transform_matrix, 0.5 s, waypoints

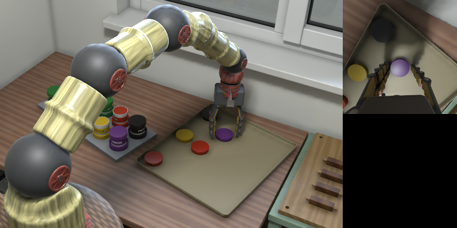R 774 107 26, -1 0 -100, 70 -71 -1, 68. Base. Camera -318 -705 1117, 57 56 -60, 71 -70 2
matrix: 0.712 0.703 -0.013 0.774 0.703 -0.712 -0.003 0.107 -0.011 -0.007 -1.000 0.026; gripper: 0.068
base: 0.000 0.000 0.000

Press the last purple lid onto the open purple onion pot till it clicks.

matrix: 0.712 0.702 -0.012 0.774 0.702 -0.712 -0.005 0.108 -0.012 -0.005 -1.000 0.026; gripper: 0.048
